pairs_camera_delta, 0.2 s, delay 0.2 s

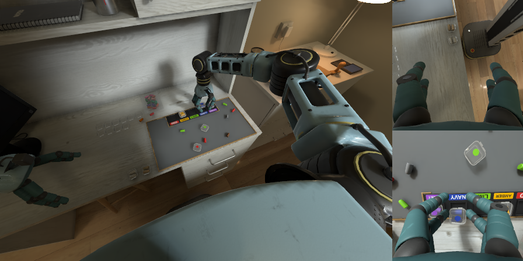R 41 -124 680, 6 66 75, -93 31 -20, 29, tips 19 -23 131, 19 22 131, -19 23 131, -19 -23 131. L -382 138 383, 41 41 81, 21 82 -52, 112, tips 19 66 131, 19 -66 131, -19 -66 131, -19 66 131. Base. Head -22 57. Camera 561, 0 -54 -84

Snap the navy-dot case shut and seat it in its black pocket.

R: position x=-1 y=+6 z=+13 rotation rx=+0.1 ry=-0.7 rz=-1.2 grip=-1 index index_x=+0 index_y=+0 index_z=+0 middle middle_x=+0 middle_y=-10 middle_z=-3 ring ring_x=+0 ring_y=+10 ring_z=-2 | L: position x=+0 y=+0 z=+0 | base forward=+0 left=+0 turn_left=+0.0
